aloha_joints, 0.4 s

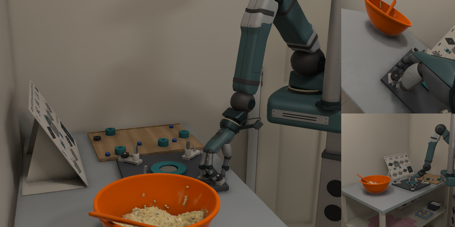R joints -70 36 132 -27 18, 191 442 45, -16 11 -98, 55 83 0, 27, tips 8 29 123, 25 69 125, 5 72 125. Torso joints 712. Base. Camera -314 1590 606, 48 -83 -28, -86 -50 0
[-1.229, 0.635, 2.312, -0.476, 0.310, 0.28, 0.008, 0.029, 0.123, 0.025, 0.069, 0.125, 0.005, 0.072, 0.125, 0.712, 0.000, 0.000, 0.000]

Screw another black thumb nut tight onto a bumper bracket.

[-1.230, 0.614, 2.317, -0.461, 0.310, 0.26, 0.008, 0.029, 0.123, 0.025, 0.069, 0.125, 0.005, 0.069, 0.125, 0.712, 0.000, 0.000, 0.000]
